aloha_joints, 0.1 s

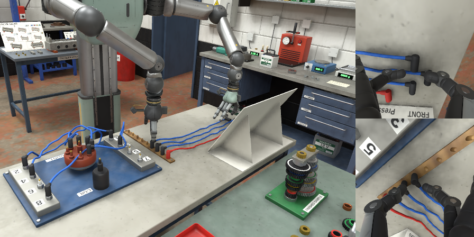R joints 86 1 -123 84 -56 0 19, 470 17 71, -1 0 -100, -91 41 1, 28, tips 0 -24 145, 23 102 130, 0 22 146, -23 103 129. L joints 79 73 -123 86 -45 0 23, 408 538 32, 2 -1 -100, -15 99 -1, 31, tips 0 25 129, 23 -100 131, 0 -23 131, -23 -102 129. Torso joints 914. Base. Camera 1455 -568 672, -74 53 -41, 56 82 6
[1.378, 1.266, -2.142, 1.498, -0.793, -0.006, 0.396, 0.24, 0.000, 0.025, 0.129, 0.023, -0.100, 0.131, 0.000, -0.023, 0.131, -0.023, -0.102, 0.129, 1.505, 0.017, -2.152, 1.470, -0.981, -0.006, 0.326, 0.23, 0.000, -0.024, 0.145, 0.023, 0.102, 0.130, 0.000, 0.022, 0.146, -0.023, 0.103, 0.129, 0.914, 0.000, 0.000, 0.000]

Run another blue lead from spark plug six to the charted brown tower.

[1.380, 1.267, -2.140, 1.504, -0.796, -0.010, 0.399, 0.24, 0.000, 0.026, 0.129, 0.023, -0.104, 0.128, 0.000, -0.024, 0.131, -0.023, -0.102, 0.130, 1.504, 0.021, -2.153, 1.472, -0.980, -0.008, 0.325, 0.23, 0.000, -0.024, 0.145, 0.023, 0.102, 0.129, 0.000, 0.022, 0.147, -0.023, 0.103, 0.129, 0.914, 0.000, 0.000, 0.000]
